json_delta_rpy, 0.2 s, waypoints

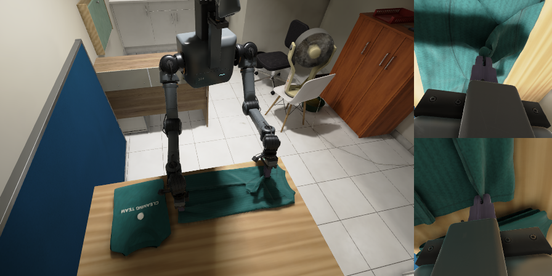R 648 -390 821, 12 -3 -99, 96 -26 13, 3. L 659 107 879, 32 -6 -95, 93 -16 32, 3. Base. Camera 1085 -424 1838, -62 25 -75, 36 93 1

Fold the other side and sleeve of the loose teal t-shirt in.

{"right": {"position": {"x": -1.8, "y": -0.6, "z": -2.1}, "rotation": {"roll": -0.2, "pitch": -1.1, "yaw": 1.3}, "grip": 0.04}, "left": {"position": {"x": -9.9, "y": 1.0, "z": -15.9}, "rotation": {"roll": 0.5, "pitch": 2.7, "yaw": 0.0}, "grip": 0.04}, "base": {"forward": 0.0, "left": -0.1, "turn_left": 0.0}}
